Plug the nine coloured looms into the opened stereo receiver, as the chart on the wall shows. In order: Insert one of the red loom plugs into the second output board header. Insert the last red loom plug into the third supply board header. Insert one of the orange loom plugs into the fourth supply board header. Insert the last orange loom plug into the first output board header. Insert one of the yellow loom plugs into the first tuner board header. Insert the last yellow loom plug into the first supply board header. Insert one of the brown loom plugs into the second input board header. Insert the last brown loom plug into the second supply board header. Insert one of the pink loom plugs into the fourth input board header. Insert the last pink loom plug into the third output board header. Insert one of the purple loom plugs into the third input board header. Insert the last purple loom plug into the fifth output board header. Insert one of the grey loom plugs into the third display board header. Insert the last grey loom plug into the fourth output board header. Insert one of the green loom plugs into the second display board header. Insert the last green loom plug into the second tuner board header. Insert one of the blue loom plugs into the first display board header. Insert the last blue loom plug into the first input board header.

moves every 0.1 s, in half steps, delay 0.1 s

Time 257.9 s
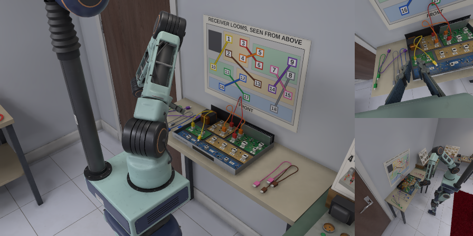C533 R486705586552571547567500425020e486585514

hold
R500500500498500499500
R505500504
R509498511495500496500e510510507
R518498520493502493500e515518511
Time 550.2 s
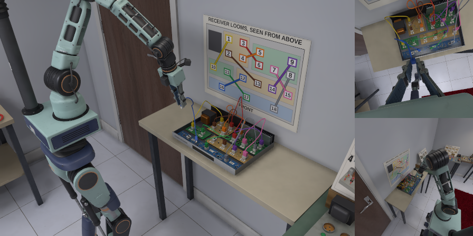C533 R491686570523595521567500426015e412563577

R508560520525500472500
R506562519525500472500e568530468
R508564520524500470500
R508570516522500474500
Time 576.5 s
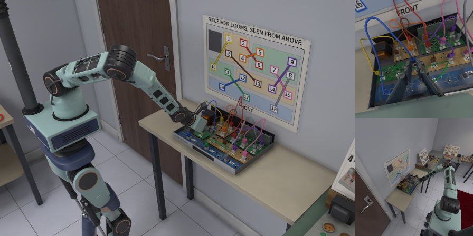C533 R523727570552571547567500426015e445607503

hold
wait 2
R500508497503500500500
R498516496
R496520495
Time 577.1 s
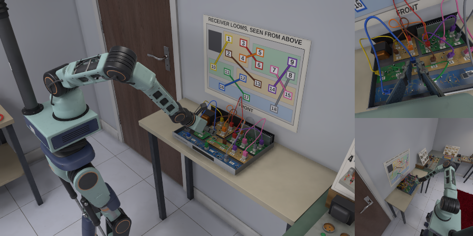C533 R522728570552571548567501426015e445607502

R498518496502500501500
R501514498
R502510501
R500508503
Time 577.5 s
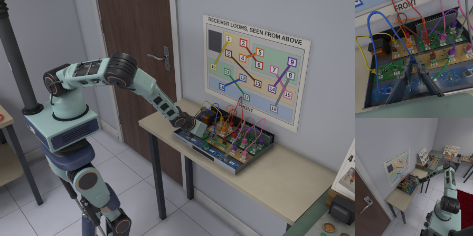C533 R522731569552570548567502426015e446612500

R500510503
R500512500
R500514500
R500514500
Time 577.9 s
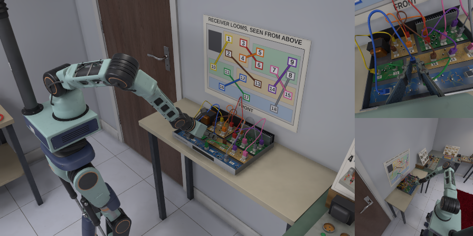C533 R522733570553570549567501426015e447613500

hold
hold
R500514500
R500520500
R500524500
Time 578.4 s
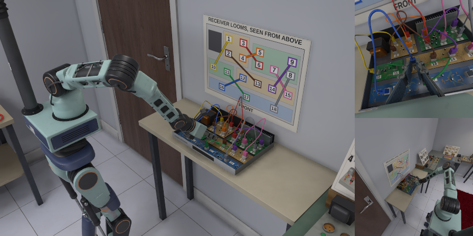C533 R522733569553569549567501426015e447614500

R500524500
hold
hold
R500510500
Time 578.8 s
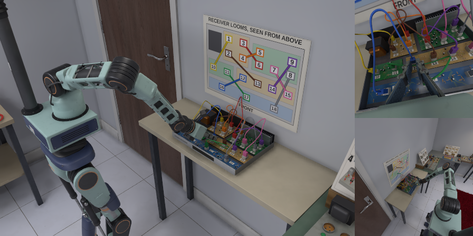C533 R522734569553569549567501426015e447615499

R500502500498502503510
R500500500498500503507
hold
hold
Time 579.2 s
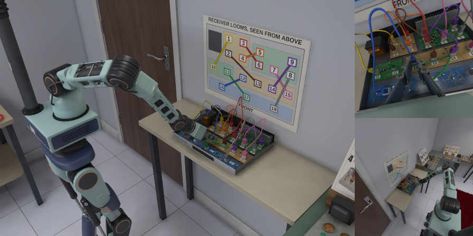C533 R522735570553570549567501426022e447614500

R498496499
R487478488
R472458475e464462474
R460438466e445450463
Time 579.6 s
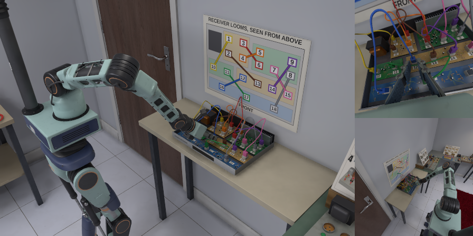C533 R521733568552570548567501426022e446612499

R458424462500500500500e431444455
R461412465e420442454
R467406471e414452455
R477402481
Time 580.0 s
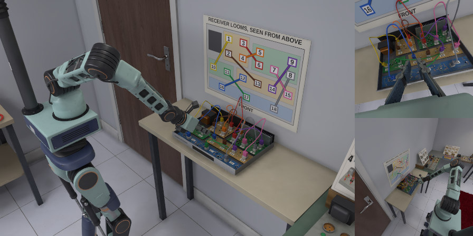C533 R513716560553570548566501425022e432599492

R485398487
R488412489
R490432490
R495456494
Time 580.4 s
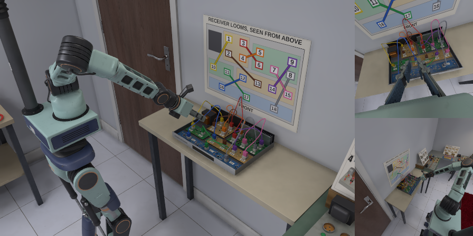C533 R508696557552571547566501425022e415591485

R498478499
R500492500
hold
hold
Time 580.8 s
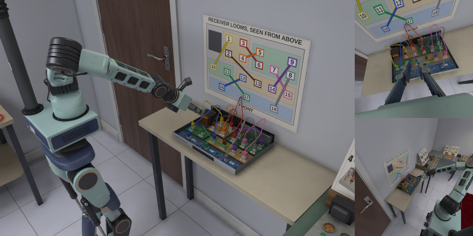C533 R507689556552570548567501425022e409590482

hold
R501502498
R503512492500502497500
R508528481498504496500
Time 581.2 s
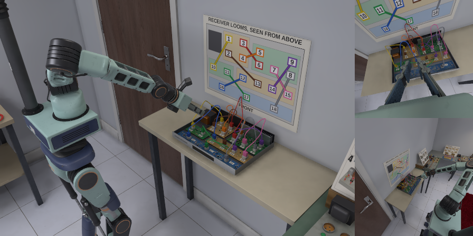C533 R507689556552570548567501426022e409591482

R510544473499506494500
R506558465500506493500
R498566462500504493500e529506511
R488566462500502493500e533500519
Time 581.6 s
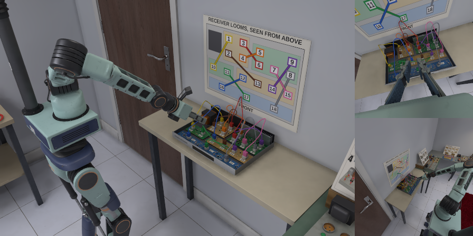C533 R509699550557568546564498423022e413593482

R475564470502498494500e533502519
R466556475505496496500e532504518
R463544483507494497500e527502517
R464534489506494499500e522502514
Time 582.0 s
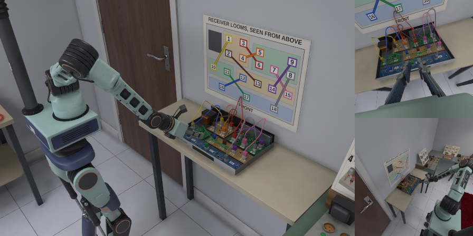C533 R505712543560564548565497424022e420594485

R470524493503494502500e514502508
R482512497e506500505
R493506500e505500504
R497502500500500500500e503500502
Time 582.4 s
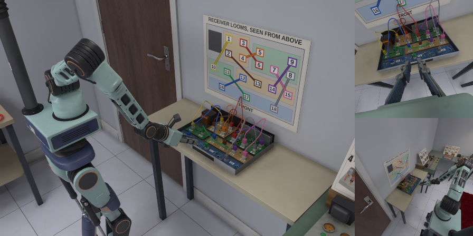C533 R498717541558562553567500426022e423595487

R500500500
hold
R500500500500500500540
R500500500500500500540
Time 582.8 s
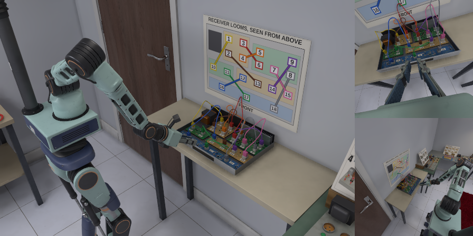C533 R498718542558562553567500426022e423595487

R500500500500500500540
R500500500500500500540
R500500500500500500540
R501500498500500500540
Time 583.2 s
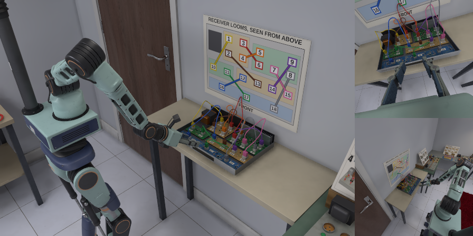C533 R498718542558562553567500426063e423595487

R500500500500500500540
R500500500500500500540
R500500500500500500533
hold
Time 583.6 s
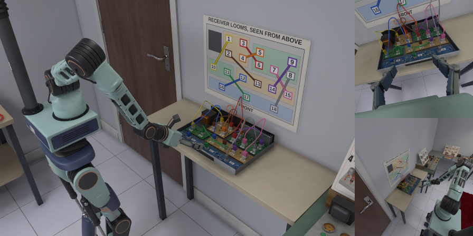C533 R498718542558562553567500426112e423595487

hold
hold
hold
hold
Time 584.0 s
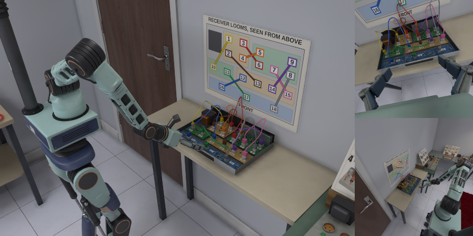C533 R498718541558562553567500426138e423595487

hold
hold
hold
hold
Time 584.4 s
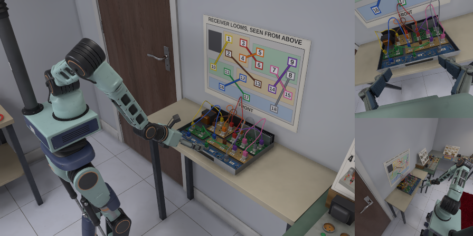C533 R498718541558562553567500426138e423595487

hold
hold
hold
hold
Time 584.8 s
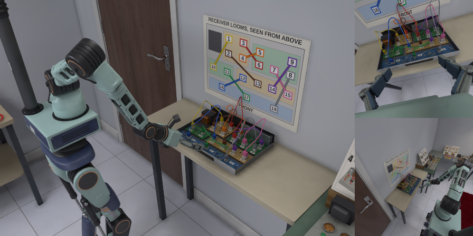C533 R498718541558562553567500426138e423595487

done
